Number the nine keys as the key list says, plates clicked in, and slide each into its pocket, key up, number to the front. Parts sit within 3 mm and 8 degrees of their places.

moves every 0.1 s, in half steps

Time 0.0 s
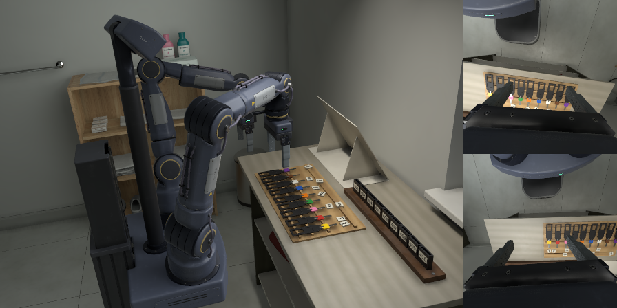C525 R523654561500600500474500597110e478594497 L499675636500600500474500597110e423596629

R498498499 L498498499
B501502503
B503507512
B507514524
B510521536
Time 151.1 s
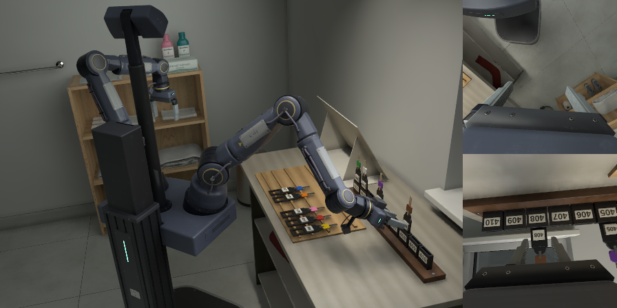C525 R616713552585551517480500598046e536625584 L413675725500600500416500555110e361597669

R435506525495500531500
R428518544492500547500
R420526557489500556500
R411526562488500561500e461456556
R409524563486500563500e477474574
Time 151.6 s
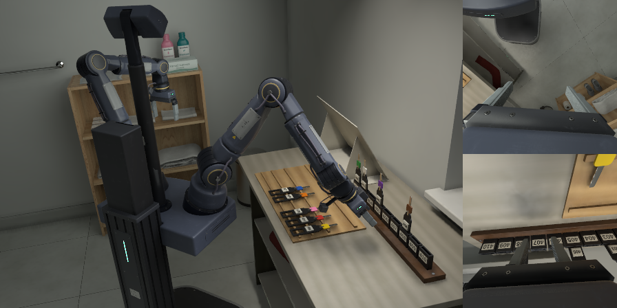C525 R594718566553584511480499598046e525612593 L413675725500600500416500555110e361596670

R407524565487500565500e489490592
R403526564486500567500e500508599
R396524569483500573500
R388520571483500577500
R387518574483500579500
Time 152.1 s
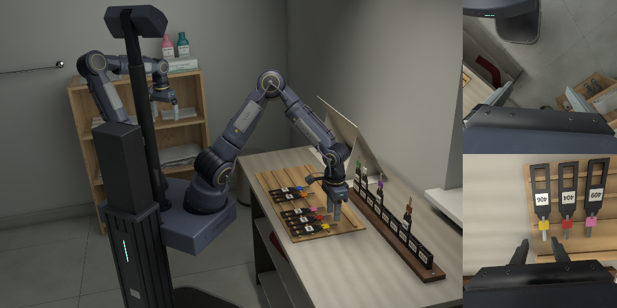C525 R567724584492600498480500598046e524614619 L413675725500600500416500555110e361596669

R397514566485500572500e519562593
R413512555488500561500e517558574
R436512542491500545500
R460518525494500527500
R481522512498500513500
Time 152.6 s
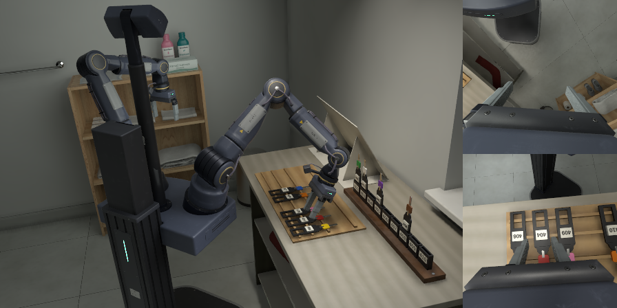C525 R550729595453587490480501598046e528627636 L413675725500600500416500555110e361596669

R491518505500500506500
R496510501
hold
R499500498
hold
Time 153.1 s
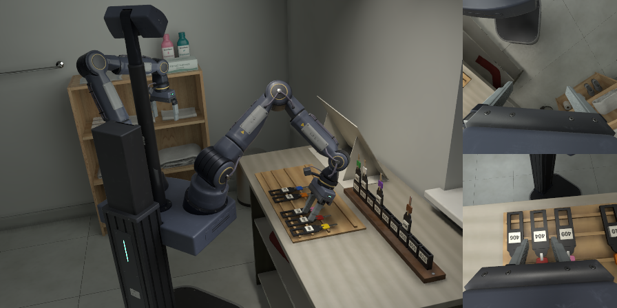C525 R549731596451587490480500598046e530629636 L413675725500600500416500555110e361596669

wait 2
R500502500
R500508500
R498516501
R497520499
R497516499
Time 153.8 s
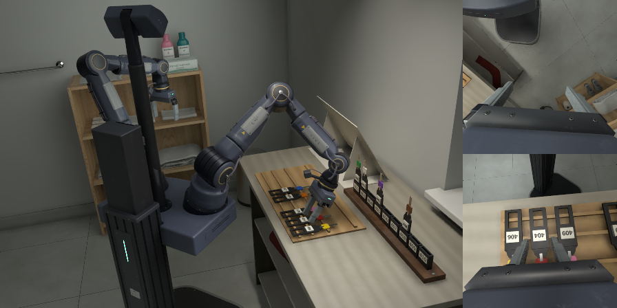C525 R549734596451587490480500598046e531631637 L413675725500600500416500555110e361596669

R499510498
hold
hold
hold
R498500501500500500460
R498500501500500500460
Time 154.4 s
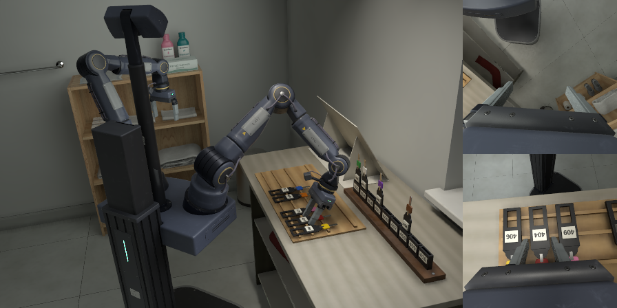C525 R549736596451587490480500598046e532632637 L413675725500600500416500555110e361596669

R499500498500500500460
R499498498
hold
R497498499500500500490
R497492499500500500490
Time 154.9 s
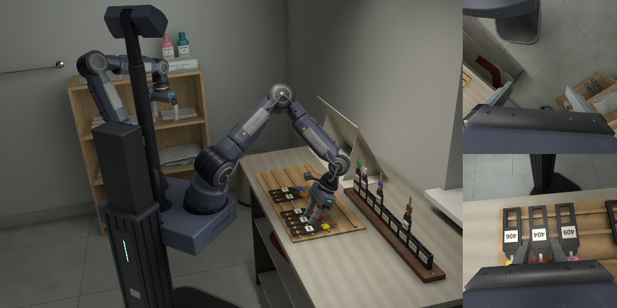C525 R550736596451586490480500598039e532632637 L413675725500600500416500555110e361596669

R497480499499500498490
R502468499503500497500
R507462502506502494500
R519462507512504486500e479462479
R535468512523508472500e476450464
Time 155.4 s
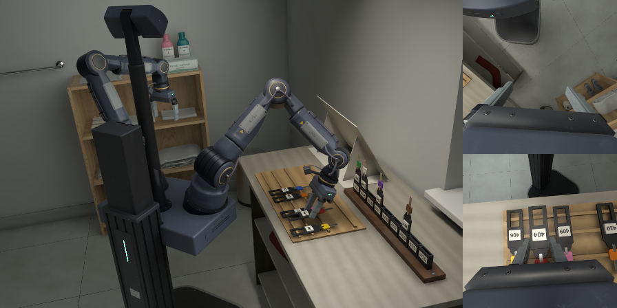C525 R552728597456590494481497598039e528625634 L413675725500600500416500555110e361597669

R554470517532508456500e471438442
R569464518537506444500
R579458519534504437500
R584454521531502431500
R584452521524500429500
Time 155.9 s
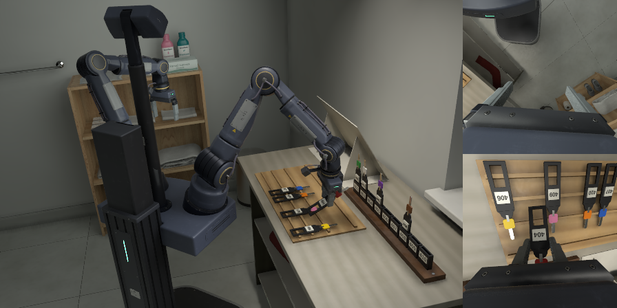C525 R570719602505597524478477595039e518608614 L413675725500600500416500555110e361597669

R583452518517500429500
R575454512509502436500
R556462505503504449500
R544470505499506458500
R539472504501506462500
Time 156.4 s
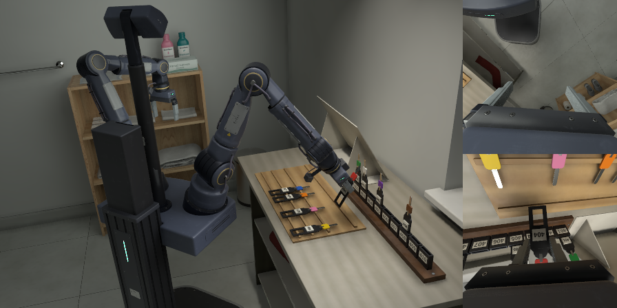C525 R587709605550581531469483594039e509601597 L413675725500600500416500555110e361597670

R537472505499508465500
R535474504498510467500
R532476502496510468500e511504534
R534474500496510468500e517508560
R539474502496512468500
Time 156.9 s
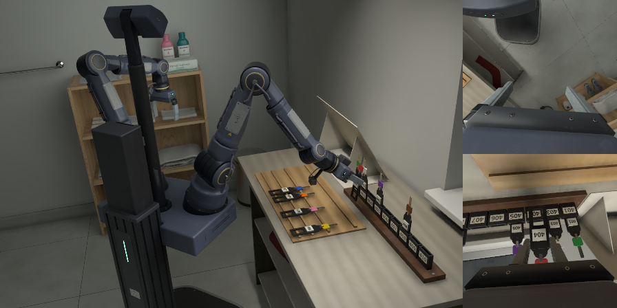C525 R597703606574563525473494596039e510602601 L413675725500600500416500555110e361596669

R543476503497514472500
R543484503498510480500e526526569
R541494504e526526557
R533500506e521522533
R522500503e514514512
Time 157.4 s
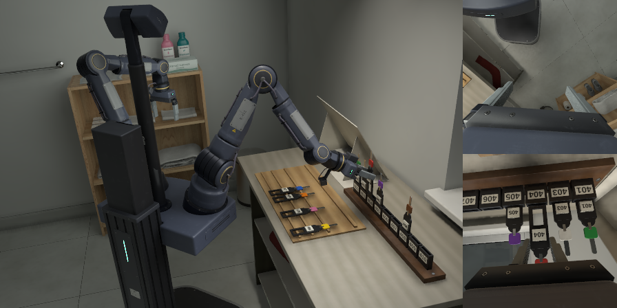C525 R609699607585549517480500598039e517607616 L413675725500600500416500555110e361596670

R511500501e508508504
Re504504501
R499498498499500498500
hold
hold
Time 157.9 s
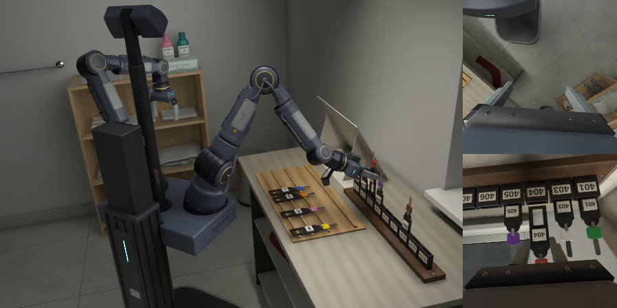C525 R610700608586549517480500598039e518608617 L413675725500600500416500555110e361596669

hold
R499502498
R499508498
R500518500
R500526500
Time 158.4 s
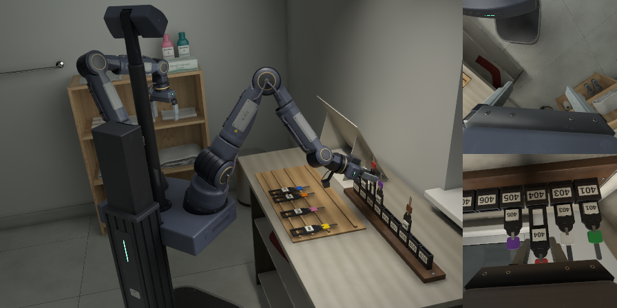C525 R611703608586549517480500598039e519610618 L413675725500600500416500555110e361596669

R499530498
R497534497
R497538499e528530514
R497536499
R497528499
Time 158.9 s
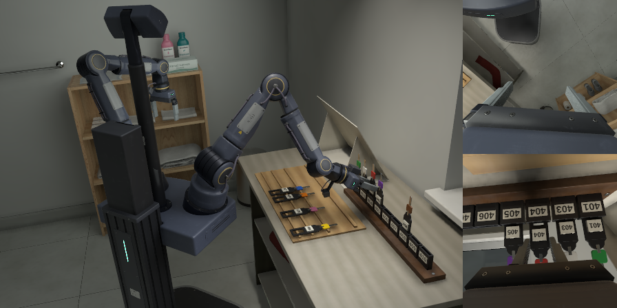C525 R611712607586549517480500598039e526617623 L413675725500600500416500555110e361596669

R498516501
R497506499
hold
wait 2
R499498498500500500510
R499498498500500500506
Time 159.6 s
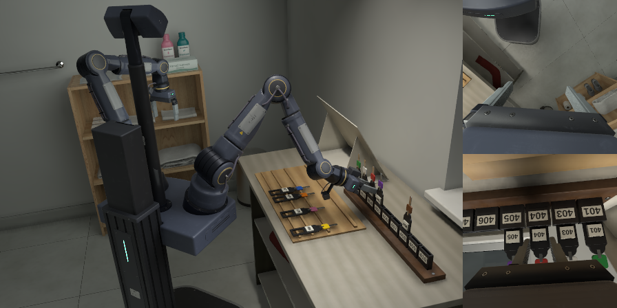C525 R611714607586549517480500598039e528619624 L413675725500600500416500555110e361596669

hold
hold
R489496499
R477494495
R461492496501500504500
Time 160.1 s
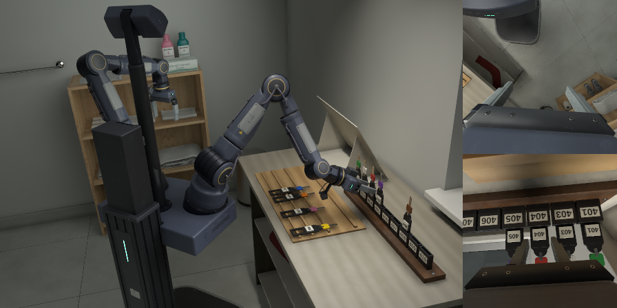C525 R608713607586549517480500598045e527618624 L413675725500600500416500555110e361596669

R446494502504496511500
R436502523503488524500
R425516543505482542500
R430520552505482549500e457448417
R442514542503488541500e466462420
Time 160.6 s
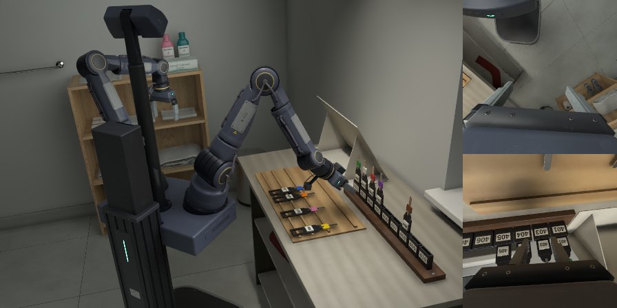C525 R591716616565571528471489595045e517607611 L413675725500600500416500555110e361596669

R454510534500492534500
R458510532501494531500
R460510532501494531500e489492487
R455510531501494531500e490496522
R446514536499496536500
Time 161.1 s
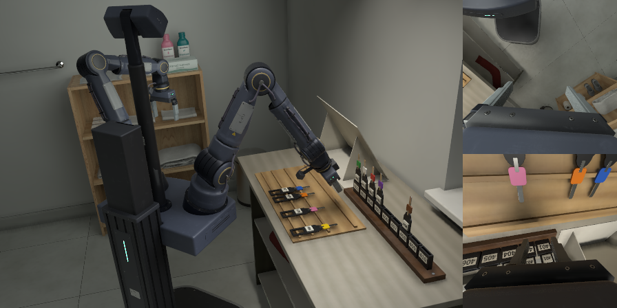C525 R580719624541586532470479593045e513603605 L413675725500600500416500555110e361596670

R443514539496498539500
R441514538494500542500
R429516546490500549500
R408520559482500562500
R395520567471500568500e487548630
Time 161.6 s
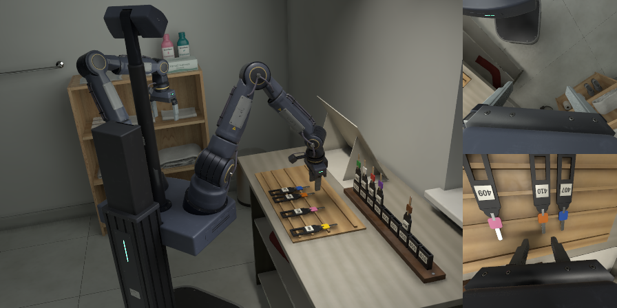C525 R563723636503597525478477595045e510607626 L413675725500600500416500555110e361596669

R393518566463500568500e489562625
R403514558463496562500e495568604
R417512548465492553500e500568586
R441514533474492538500
R464520520484496522500
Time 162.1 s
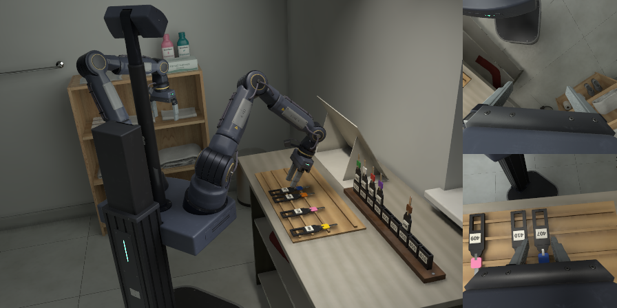C525 R540728651453588492481499598045e509622652 L413675725500600500416500555110e361596669

R485520507495498510500
R494516502
R497510499
hold
hold
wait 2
